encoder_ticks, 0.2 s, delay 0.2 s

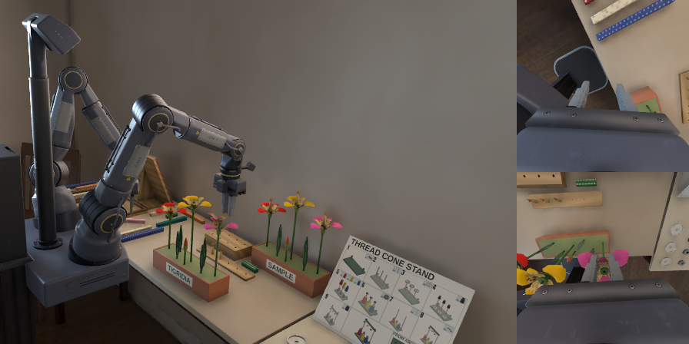R joints 0 16 -11 95 -19 67 -6, 444 -329 305, 0 0 -100, 5 -100 0, 19. L joints -37 24 -17 133 -22 34 100, 302 119 182, -1 0 -100, 86 -50 -1, 50. Torso joints 577. Base. Camera -552 -1445 925, 68 67 -30, 72 -69 8
2047,2235,1928,3124,1837,2808,1981,19,1631,2321,1859,3558,1796,2432,3190,50,577,0,0,2048

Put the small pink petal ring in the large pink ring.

2051,2243,1926,3133,1837,2789,1981,15,1631,2321,1859,3558,1796,2432,3190,50,577,0,0,2048
